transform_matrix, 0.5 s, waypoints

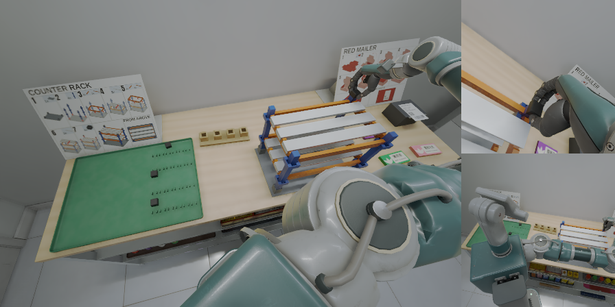R 212 -754 1136, 3 -1 -100, 88 -48 3, 20, tips 14 29 123, 23 64 125, 5 64 124, -10 43 56, -22 41 51. Base. Head -41 57. Camera 99 -45 1568, 41 -36 -84, -66 -76 0
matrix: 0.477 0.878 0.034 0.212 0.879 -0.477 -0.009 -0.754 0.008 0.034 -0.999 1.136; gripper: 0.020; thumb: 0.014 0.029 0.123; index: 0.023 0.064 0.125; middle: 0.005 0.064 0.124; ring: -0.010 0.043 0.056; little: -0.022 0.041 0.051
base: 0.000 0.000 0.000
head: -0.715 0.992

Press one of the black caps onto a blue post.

matrix: 0.475 0.880 0.016 0.211 0.880 -0.475 -0.001 -0.754 0.007 0.015 -1.000 1.132; gripper: 0.005; thumb: 0.019 0.064 0.107; index: 0.021 0.046 0.118; middle: 0.005 0.049 0.117; little: -0.022 0.041 0.050
head: -0.712 0.992
